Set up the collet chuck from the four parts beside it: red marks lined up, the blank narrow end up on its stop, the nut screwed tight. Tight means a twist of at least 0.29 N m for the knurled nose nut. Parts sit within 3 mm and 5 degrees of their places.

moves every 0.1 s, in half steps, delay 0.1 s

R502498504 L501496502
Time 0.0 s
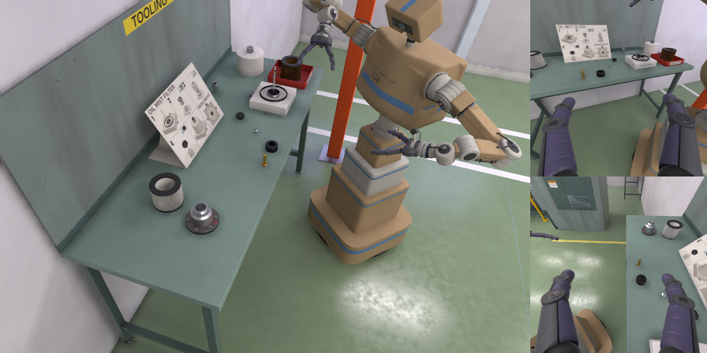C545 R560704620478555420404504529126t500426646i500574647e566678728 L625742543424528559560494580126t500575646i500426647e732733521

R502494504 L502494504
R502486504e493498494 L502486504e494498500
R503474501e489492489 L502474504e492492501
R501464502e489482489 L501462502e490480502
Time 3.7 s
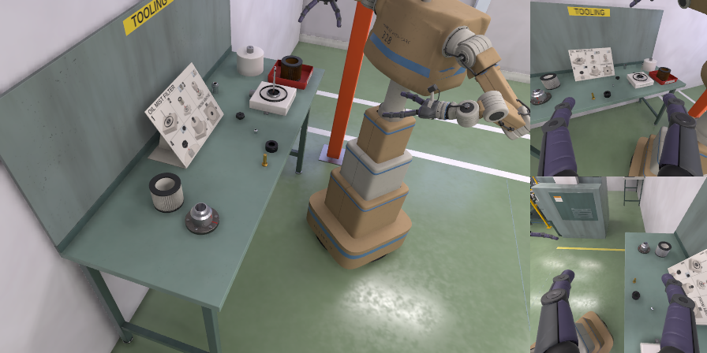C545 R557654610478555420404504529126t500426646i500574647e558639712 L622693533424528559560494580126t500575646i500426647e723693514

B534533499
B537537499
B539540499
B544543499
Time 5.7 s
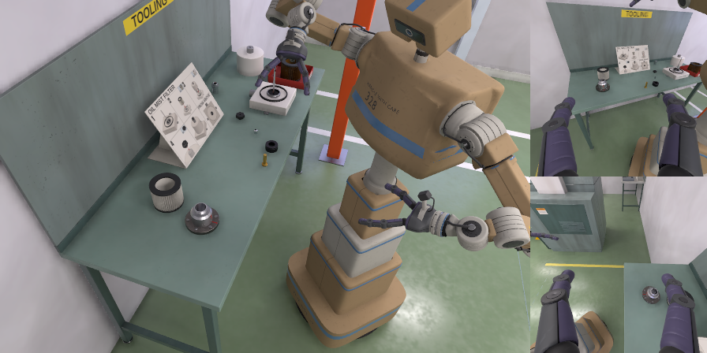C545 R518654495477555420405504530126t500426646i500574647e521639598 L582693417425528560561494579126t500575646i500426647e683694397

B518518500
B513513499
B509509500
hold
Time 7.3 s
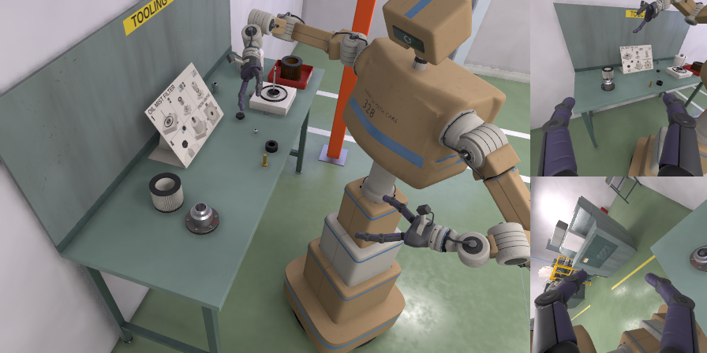C545 R493674506501541409457582537083t500446646i500546647e527661611 L579693407425528560561494579126t500575646i500426647e679694385

R463552550485520422500t500508500i500488500
R466552549486520421500t500508500i500488500
R470550547488520420500t500508500i500488500
R474548546488520420500t500508500i500488500
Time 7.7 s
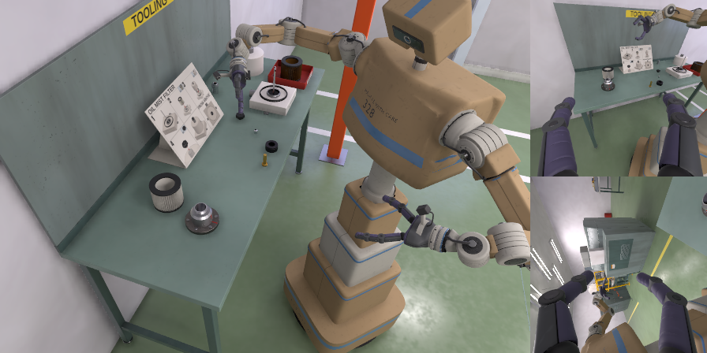C545 R485685517507529405514594530060t500456646i500533647e530667614 L579693407425528560561494579126t500575646i500426647e679694385

R477548542488520420500t500511500i500495500
R480546541489518422500t500512500i500494500
R485546541490518420500t500512500
R488546540490518420500t500502500
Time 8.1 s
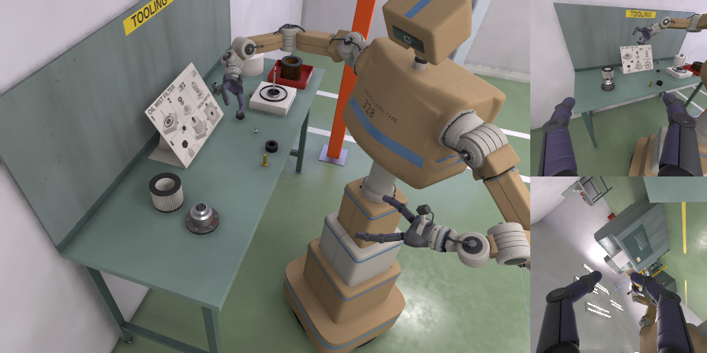C545 R480695526507516402567572517039t500469646i500524647e532673615 L579693407425528560561494579126t500575646i500426647e679694385

R492546538490518420500t500509497i500485495
R494546537490518420500t500505500i500499500
R498544536489520418500t500510498i500488496
R501542532488520420500t500501501i500507502
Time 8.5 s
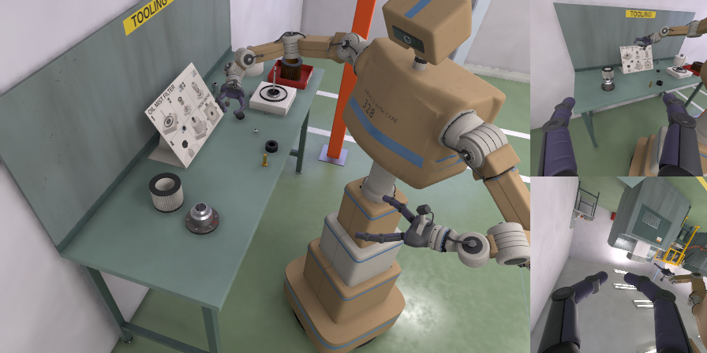C545 R477705534501507400597523502023t500477645i500516645e535680615 L579693407425528560561494579126t500575646i500426647e679694385

R503544533488520420500
R507542532486518421500
R509542531486520421500
R512542528486520421500
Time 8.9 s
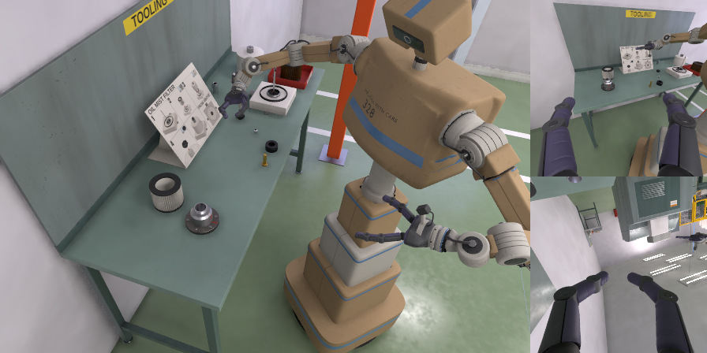C545 R478714540489501401593465489027t500478646i500521646e542689617 L579693407425528560561494579126t500575646i500426647e679694385

R514542529485520424500
R518540527485522424500
R519540525485522424500
R522542526483524423500e562538504
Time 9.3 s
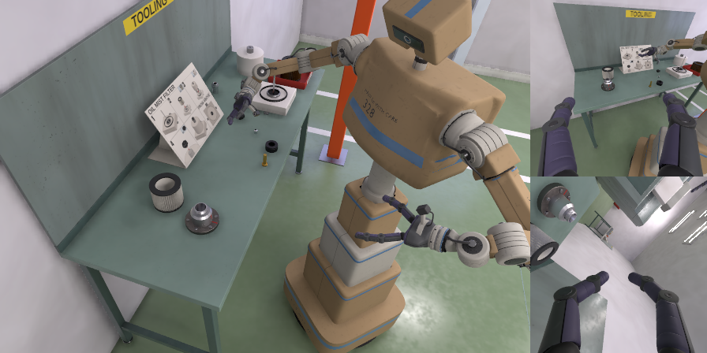C545 R480723546473501404558420483028t500477646i500522646e552699618 L579693407425528560561494579126t500575646i500426647e679694385

R523540523483526427500e565536501
R526538521483528429500
R529538523481528430500
R531540522480530430500
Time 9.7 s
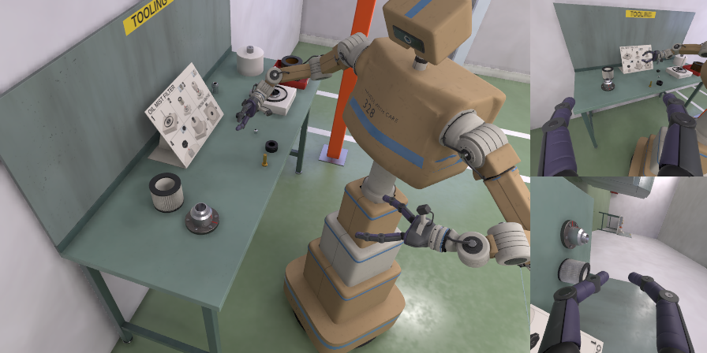C545 R484732551458508410506401488028t500477646i500522646e566706618 L579693407425528560561494579126t500575646i500426647e679694385

R532540519480532430500
R534540518480534430500
R536540519481536434500
R540540518480536437500
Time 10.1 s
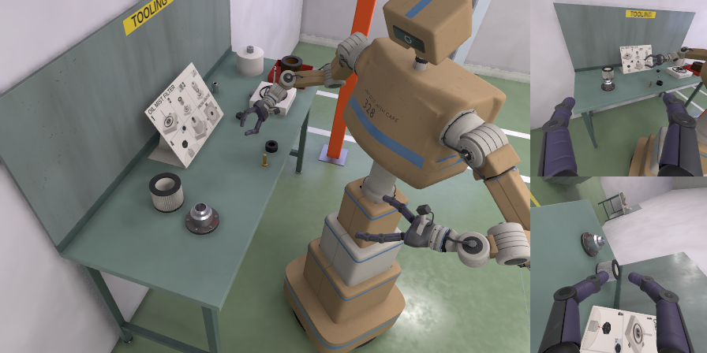C545 R490741556444520419457410507028t500477646i500522646e581713614 L579693407425528560561494579126t500575646i500426647e679694385

R542540517481540439500
R541540515479542439500
R543540515481544443500
R545540514481544445500
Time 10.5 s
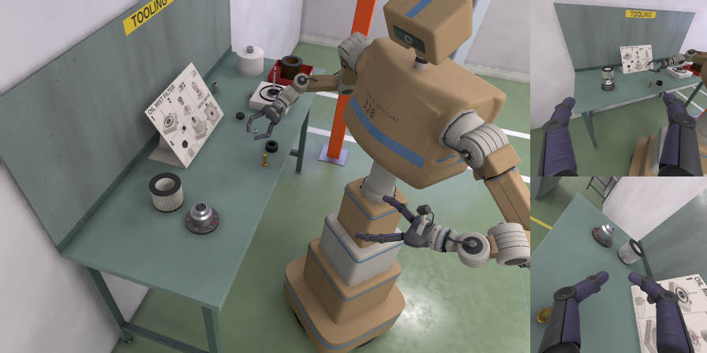C545 R498751560435536433429439536028t500477646i500522646e596716608 L579693407425528560561494579126t500575646i500426647e679693385

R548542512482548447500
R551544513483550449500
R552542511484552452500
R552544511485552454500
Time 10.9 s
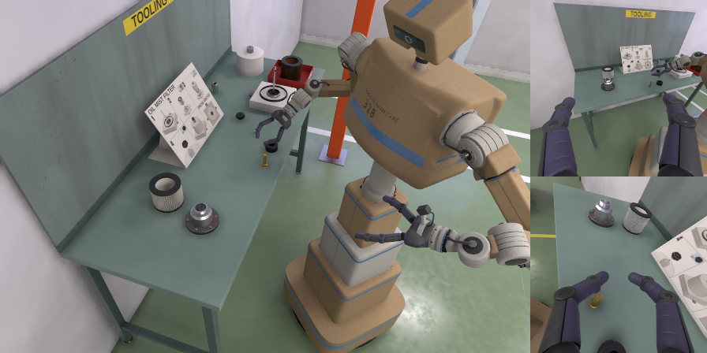C545 R508760563432554450430473566028t500477646i500522646e609718600 L579693407425528560561494579126t500575646i500426647e679693385

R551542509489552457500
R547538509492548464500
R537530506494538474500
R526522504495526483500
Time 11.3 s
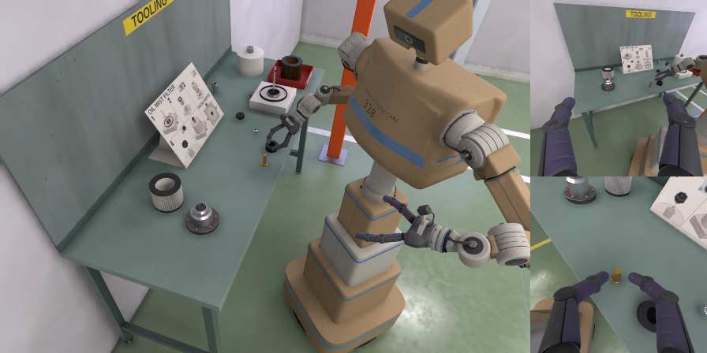C545 R518769564435570469454496589028t500477646i500522646e618718590 L579693407425528560561494579126t500575646i500426647e679693385

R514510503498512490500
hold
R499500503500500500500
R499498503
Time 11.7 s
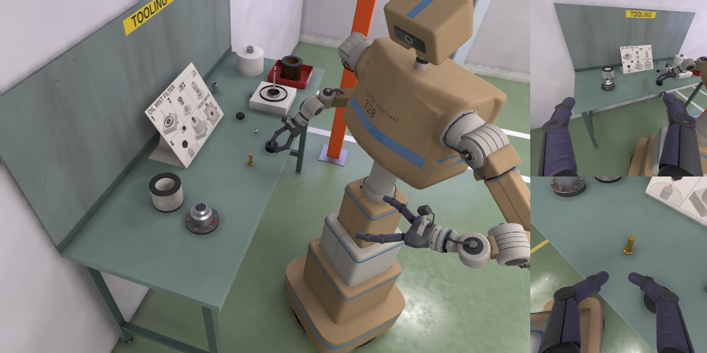C545 R521772565437573474461500592028t500477646i500522646e621718585 L579693407425528560561494579126t500575646i500426647e679693385

hold
R501498502
R496498502
R481496501
R460496504
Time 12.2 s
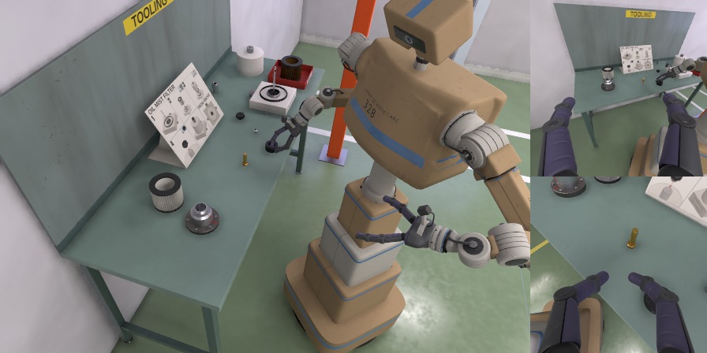C545 R521771565437573474462500592028t500477646i500522646e621718585 L579693407425528560561494579126t500575646i500426647e679693385

R436496503499500503500
R421500503497500503500
R419510499497500503500
R429520497499500503500
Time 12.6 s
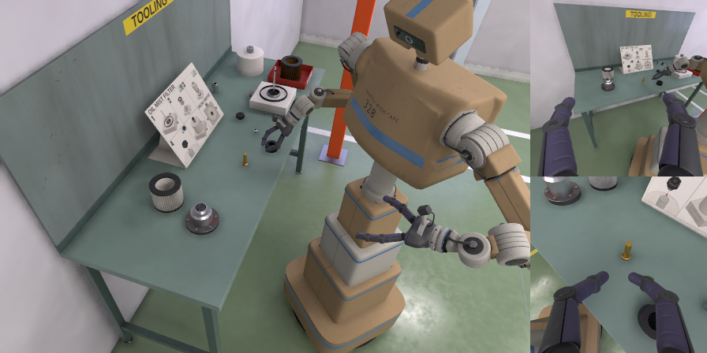C545 R509771565436572473461500592028t500477646i500522646e610723588 L579693407425528560561494579126t500575646i500426647e679693385

R445526493
R463526489
R471524488
R477518492
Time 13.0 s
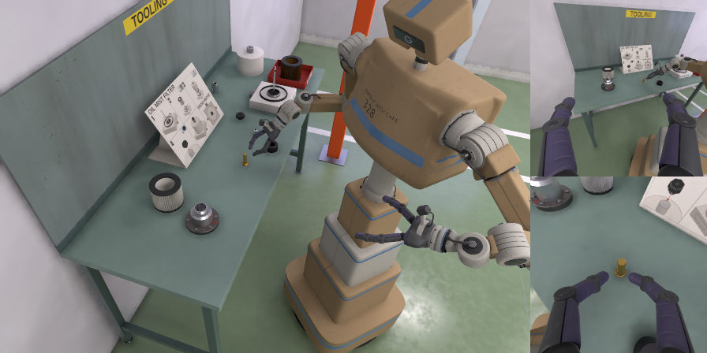C545 R496777563435571472461500592028t500477646i500522646e599727586 L579693407425528560561494579126t500575646i500426647e679693385

R488510496
hold
hold
hold
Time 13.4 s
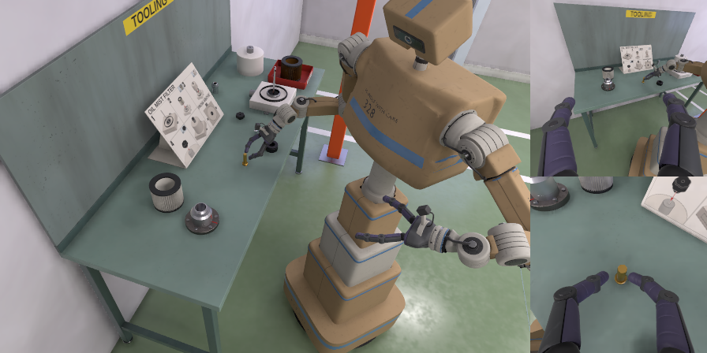C545 R493779562435571472461500592028t500477646i500522646e595728584 L579693407425528560561494579126t500575646i500426647e679693385

hold
hold
R502498504
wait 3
R502482504
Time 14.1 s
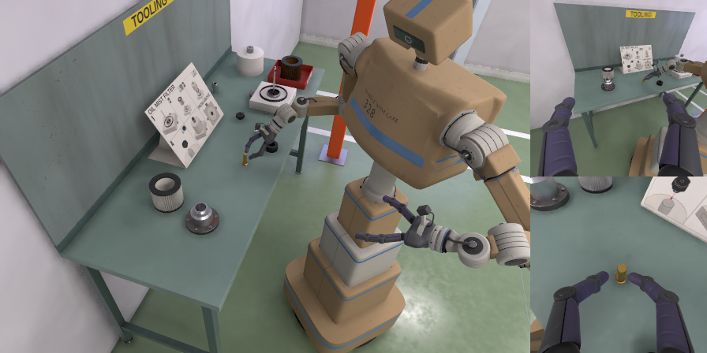C545 R493779562435571473461500592028t500477646i500522646e596728584 L579693407425528560561494579126t500575646i500426647e679693385

R502466504
R501460502
R503468501
R501480502
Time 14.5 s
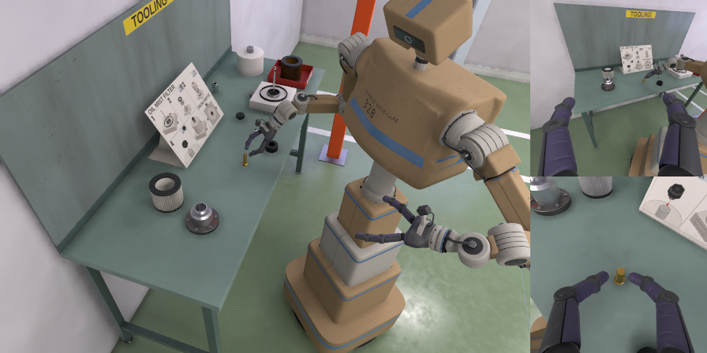C545 R493775562435571473461500592028t500477646i500522646e596728586 L579693407425528560561494579126t500575646i500426647e679693385

hold
hold
hold
R498516505
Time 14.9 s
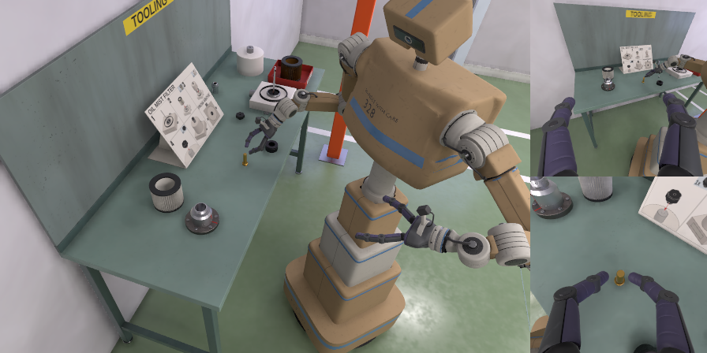C545 R493772562435571473461500592028t500477646i500522646e595728586 L579693407425528560561494579126t500575646i500426647e679693385

R492532508
R484534502
R479526496
R485514495
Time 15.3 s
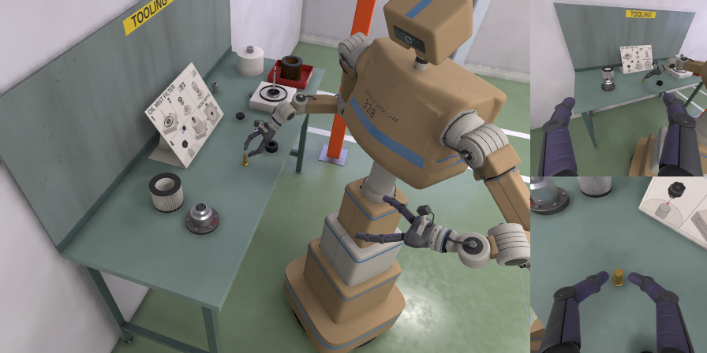C545 R491777562435571472461500592028t500477646i500522646e594728585 L579693407425528560561494579126t500575646i500426647e679693385

hold
hold
hold
Rt500504500i500495500
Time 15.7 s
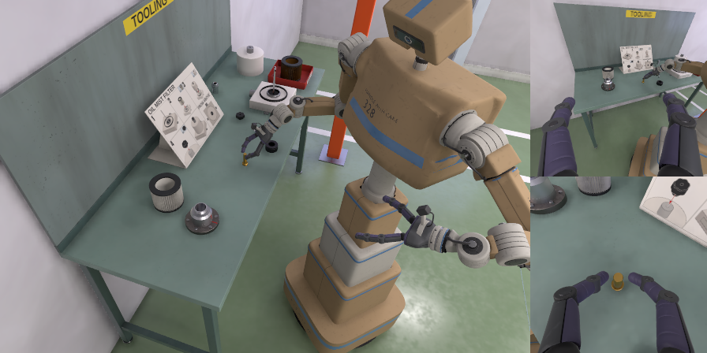C545 R489779562435571473461500592028t500477646i500522646e592729584 L579693407425528560561494579126t500575646i500426647e679694385

hold
Rt500504500
Rt500504500i500495500
Rt500504500i500495500
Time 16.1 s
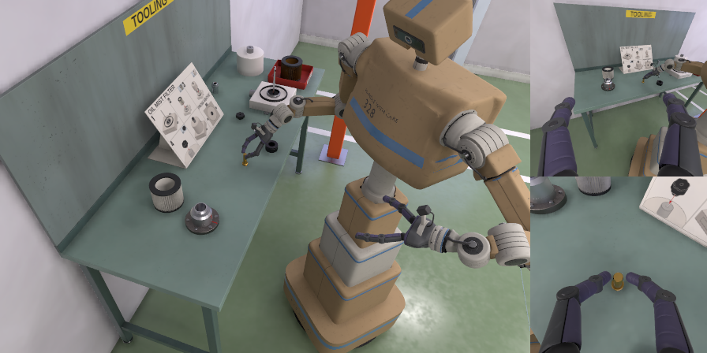C545 R489779562435571473461500592020t500481646i500518647e592729584 L579693407425528560561494579126t500575646i500426647e679694385

Rt500504500i500495500
Rt500504500i500495500
Rt500500501i500499500
Rt500507497i500488495
Rt500515493i500477488
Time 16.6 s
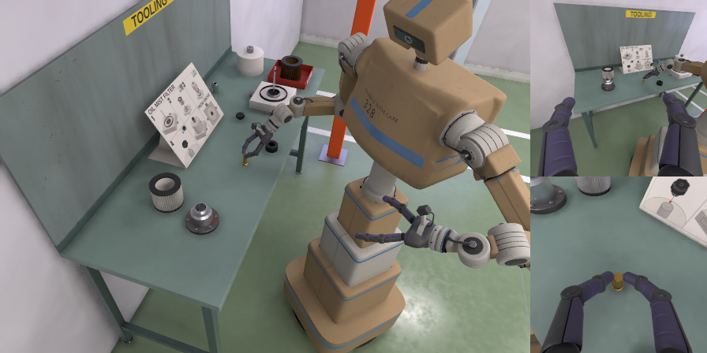C545 R489779562435571473461500592013t500485646i500514647e592729584 L579693407425528560561494579126t500575646i500426647e679694385

R501496502t500521489i500470483
R501478502
R499456498t500520490i500471484
R492438480
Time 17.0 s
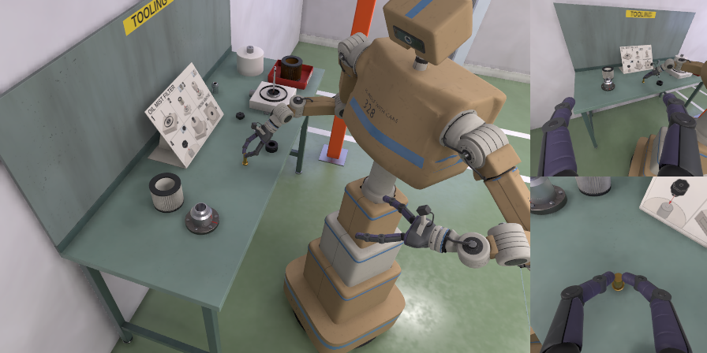C545 R489778562435571473461500592009t500487645i500512646e592728585 L579693407425528560561494579126t500575646i500426647e679694385

R482430458500498500500t500518492i500473486
R473436435500494500500t500520490i500471484
R467444421500494500500
R466452413500494500500
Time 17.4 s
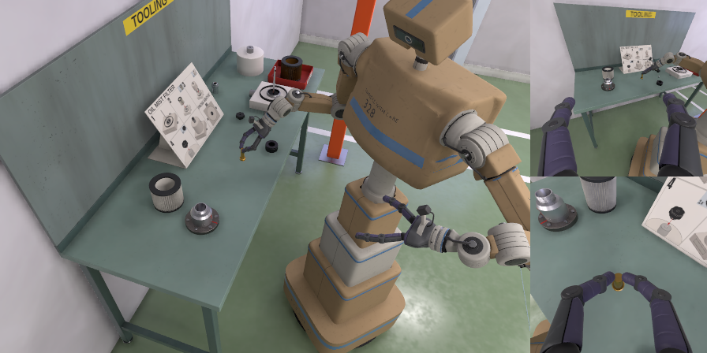C545 R486765553435571472460500592009t500487645i500512646e586729583 L579693407425528560561494579126t500575646i500426647e679693385

R467456410498494501500
R463462407498492501500
R462468405500492500500
R462476405500494500500
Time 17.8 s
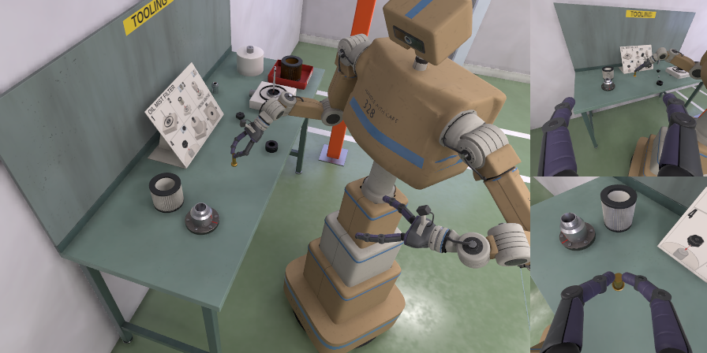C545 R478757534437571469456500590009t500487645i500512646e575730573 L579693407425528560561494579126t500575646i500426647e679694385

R462480405498494501500
R462486405498494501500
R462490405500494500500
R462494405501492502500
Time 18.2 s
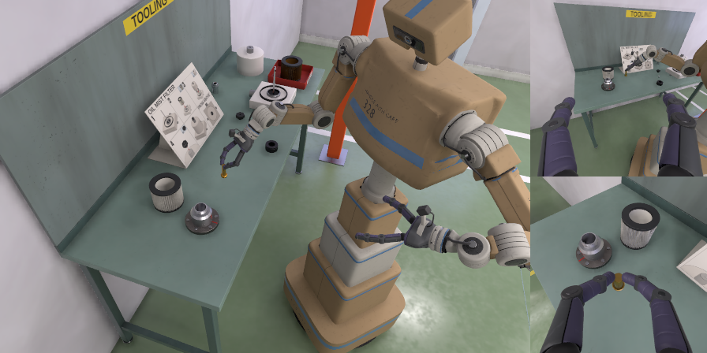C545 R470753514439571466452501588009t500487645i500512646e562728566 L579693407425528560561494579126t500575646i500426647e679694385

R462496405499492503500e435468460
R465498411498494501500e440466456
R470498424498496501500
R477498440498496501500
